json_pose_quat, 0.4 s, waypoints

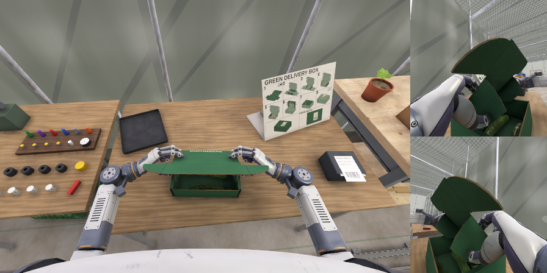R 438 -113 940, 6 88 -46, 61 33 72, 57, tips 16 11 125, 24 83 126, 7 82 125, -10 40 66, -21 39 60. L 441 105 938, 4 -88 -47, -61 35 -71, 57, tips 15 -11 124, 24 -84 125, 6 -82 125, -10 -40 66, -21 -39 59. Base. Head 0 53. Camera 124 0 1523, 61 0 -79, 0 -100 0
{"right": {"position": [0.438, -0.113, 0.940], "rotation": [0.144, -0.293, -0.804, -0.497], "gripper": 0.057, "thumb": [0.016, 0.011, 0.125], "index": [0.024, 0.083, 0.126], "middle": [0.007, 0.082, 0.125], "ring": [-0.010, 0.040, 0.066], "little": [-0.021, 0.039, 0.060]}, "left": {"position": [0.441, 0.105, 0.938], "rotation": [0.149, 0.286, -0.807, 0.495], "gripper": 0.057, "thumb": [0.015, -0.011, 0.124], "index": [0.024, -0.084, 0.125], "middle": [0.006, -0.082, 0.125], "ring": [-0.010, -0.040, 0.066], "little": [-0.021, -0.039, 0.059]}, "base": [0.000, 0.000, 0.000], "head": [-0.001, 0.918]}

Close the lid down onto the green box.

{"right": {"position": [0.437, -0.113, 0.936], "rotation": [0.125, -0.281, -0.807, -0.505], "gripper": 0.031, "thumb": [0.016, 0.029, 0.122], "index": [0.023, 0.075, 0.126], "middle": [0.007, 0.074, 0.124], "ring": [-0.010, 0.040, 0.063], "little": [-0.020, 0.039, 0.057]}, "left": {"position": [0.439, 0.105, 0.932], "rotation": [0.131, 0.275, -0.811, 0.499], "gripper": 0.054, "thumb": [0.015, -0.012, 0.124], "index": [0.024, -0.081, 0.125], "middle": [0.006, -0.083, 0.125], "little": [-0.021, -0.038, 0.060]}}
